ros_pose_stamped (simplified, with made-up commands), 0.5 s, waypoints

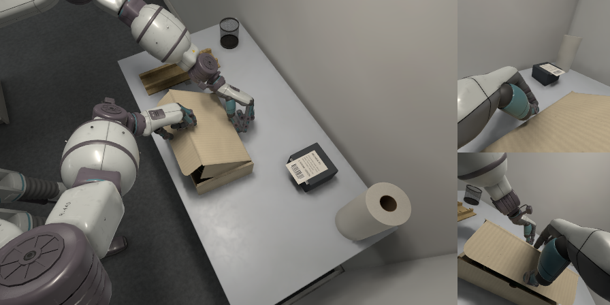R 636 -136 198, 29 0 -96, 96 -1 29, 44, tips 21 13 153, 21 101 154, 9 54 93. L 849 -158 87, -17 -62 -77, -93 36 -9, 0, tips 21 -50 153, 25 -64 155, 9 -54 90. Base. Camera 574 -627 992, 19 39 -90, 90 -43 0
right_pose: {position: {x: 0.6357, y: -0.1357, z: 0.1982}, orientation: {x: 0.704, y: 0.695, z: 0.103, w: 0.104}}
right_gripper: {position: 0.0444}
right_thumb: {thumb_x: 0.0209, thumb_y: 0.0126, thumb_z: 0.1531}
right_index: {index_x: 0.0215, index_y: 0.1007, index_z: 0.1544}
right_middle: {middle_x: 0.0090, middle_y: 0.0542, middle_z: 0.0926}
left_pose: {position: {x: 0.8493, y: -0.1584, z: 0.0870}, orientation: {x: 0.517, y: -0.785, z: 0.226, w: 0.255}}
left_gripper: {position: 0.0000}
left_thumb: {thumb_x: 0.0211, thumb_y: -0.0496, thumb_z: 0.1526}
left_index: {index_x: 0.0250, index_y: -0.0645, index_z: 0.1549}
left_middle: {middle_x: 0.0086, middle_y: -0.0541, middle_z: 0.0897}
base: {forward: 0.0000, left: 0.0000, turn_left: 0.000}

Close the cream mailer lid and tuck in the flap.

right_pose: {position: {x: 0.6665, y: -0.1366, z: 0.1744}, orientation: {x: 0.692, y: 0.684, z: 0.162, w: 0.163}}
right_gripper: {position: 0.0273}
right_thumb: {thumb_x: 0.0218, thumb_y: 0.0198, thumb_z: 0.1531}
right_index: {index_x: 0.0225, index_y: 0.0939, index_z: 0.1543}
right_middle: {middle_x: 0.0090, middle_y: 0.0541, middle_z: 0.0882}
left_pose: {position: {x: 0.8501, y: -0.1580, z: 0.0865}, orientation: {x: 0.517, y: -0.785, z: 0.226, w: 0.256}}
left_gripper: {position: 0.0003}
left_thumb: {thumb_x: 0.0221, thumb_y: -0.0506, thumb_z: 0.1516}
left_index: {index_x: 0.0260, index_y: -0.0625, index_z: 0.1539}
left_middle: {middle_x: 0.0086, middle_y: -0.0541, middle_z: 0.0857}
base: {forward: 0.0001, left: -0.0003, turn_left: 0.000}
